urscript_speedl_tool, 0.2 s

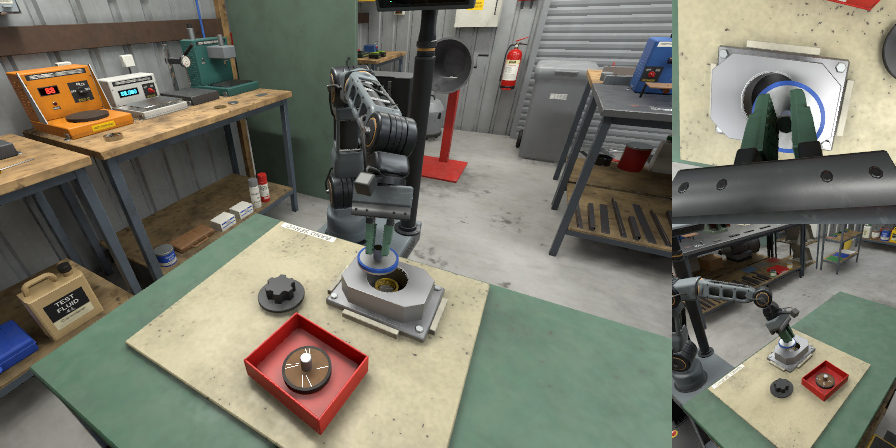R 61 335 448, -13 84 -52, -97 0 24, 15. Base. Camera 454, -2 54 84, 100 3 0

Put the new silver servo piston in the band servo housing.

speedl(in_tool([0.008, -0.062, 0.058, 0.06, 0.01, -0.07]), a=5)
rq_move(255)
set_base([0.000, 0.000, 0.00])
